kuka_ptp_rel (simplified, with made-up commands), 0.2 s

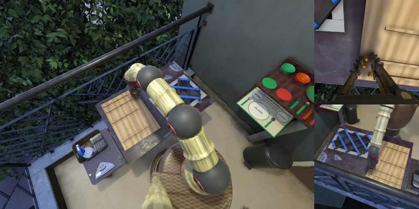R joints -39 58 27 56 0 39 -12, 585 446 659, 0 0 -100, -77 64 0, 25. Torso joints 213. Base. Camera 40 204 1682, 42 4 -90, 10 -99 0

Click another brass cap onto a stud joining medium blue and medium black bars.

PTP_REL {A1 -0.01, A2 0.40, A3 -0.05, A4 -0.28, A5 0.00, A6 -0.09, A7 0.01}
GRIP(15.3)
